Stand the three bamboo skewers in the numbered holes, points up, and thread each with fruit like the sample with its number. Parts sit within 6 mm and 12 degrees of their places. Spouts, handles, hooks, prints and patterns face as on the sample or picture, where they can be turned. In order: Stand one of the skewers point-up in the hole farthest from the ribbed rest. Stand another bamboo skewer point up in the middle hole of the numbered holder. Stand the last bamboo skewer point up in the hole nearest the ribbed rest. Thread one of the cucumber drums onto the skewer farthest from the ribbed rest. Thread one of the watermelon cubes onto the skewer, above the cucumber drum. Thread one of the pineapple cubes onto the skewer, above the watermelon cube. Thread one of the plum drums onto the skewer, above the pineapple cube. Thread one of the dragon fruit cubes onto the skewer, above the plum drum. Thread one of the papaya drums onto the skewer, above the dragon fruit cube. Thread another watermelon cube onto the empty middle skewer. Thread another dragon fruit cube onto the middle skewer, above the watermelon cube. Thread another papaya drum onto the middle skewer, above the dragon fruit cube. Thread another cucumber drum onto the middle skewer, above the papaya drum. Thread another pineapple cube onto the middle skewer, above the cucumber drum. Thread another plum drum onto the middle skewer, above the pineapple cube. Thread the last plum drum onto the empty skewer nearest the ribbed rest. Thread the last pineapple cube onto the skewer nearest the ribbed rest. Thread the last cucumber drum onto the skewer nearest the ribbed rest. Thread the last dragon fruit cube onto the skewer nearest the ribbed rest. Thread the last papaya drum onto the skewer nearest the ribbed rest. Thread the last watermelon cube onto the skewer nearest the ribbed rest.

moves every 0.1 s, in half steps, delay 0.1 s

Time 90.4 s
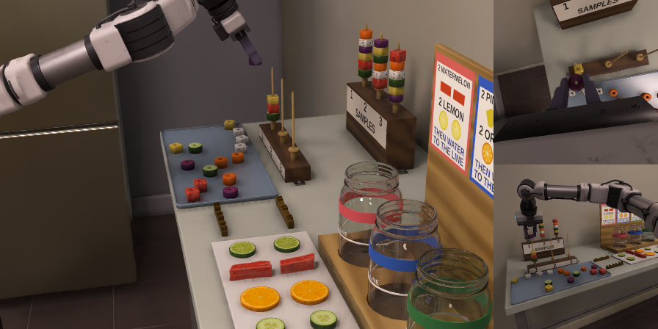C523 R504609665549587509518500402027e452570573

hold
hold
hold
hold
R516502503
R529504505
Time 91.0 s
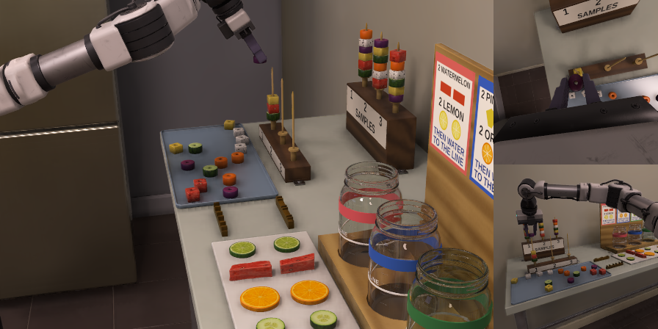C523 R505609665549587509518500402027e452570573

R533508506
R529510505
R516514503
R504520501
R500524500
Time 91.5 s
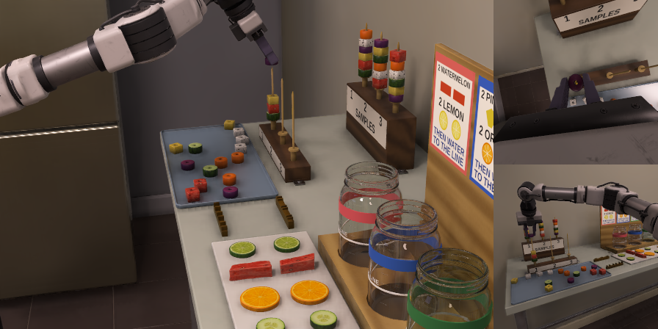C523 R512611666549587509518500402027e453573576

R500526500
R500520500
R500516500
hold
hold
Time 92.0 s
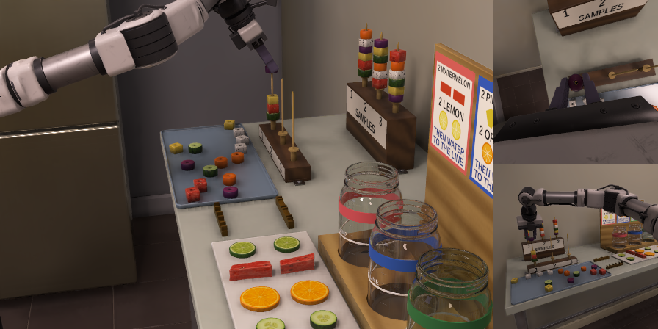C523 R512616667549587509518500402027e453574576

hold
R501512498
R501524498
R503544500
R502558501
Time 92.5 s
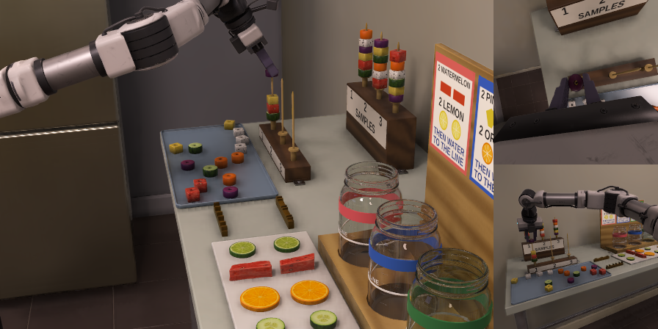C523 R512618667549586509518500402027e453575575

R500556500
R501546498
R501534498
R500524500
R500516500
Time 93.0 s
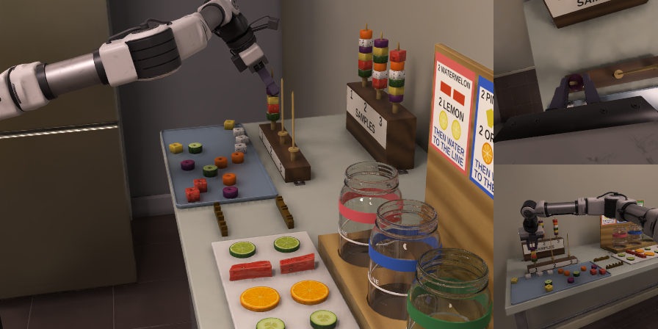C523 R512629667549586509518500402027e455581575

hold
hold
R500504500499500502517
R500502500
R500502500500500500500
hold
